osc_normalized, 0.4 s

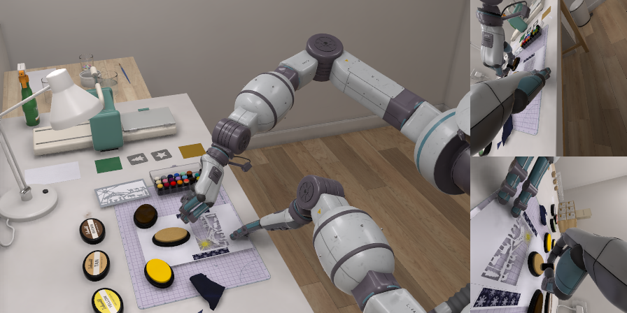R 860 -302 65, 70 -13 -70, 25 96 8, 3, tips 24 39 133, 27 71 136, 9 54 82. L 659 -119 5, 16 22 -96, -51 85 11, 36, tips 72 -128 92, 37 -178 119, 6 -190 125. Camera 1092 878 1000, -26 -80 -53, -95 31 0

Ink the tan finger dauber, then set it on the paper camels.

[-0.330, -0.125, -0.099, 0.000, 0.000, 0.000, 1.00, 0.000, 0.000, 0.000, 0.000, 0.000, 0.000, 0.000, 0.006, -0.008, 0.001, 0.002, 0.000, 0.000, 0.000, 0.000, 0.45, 0.000, 0.000, 0.000, 0.003, 0.008, 0.005, 0.000, 0.000, 0.000]
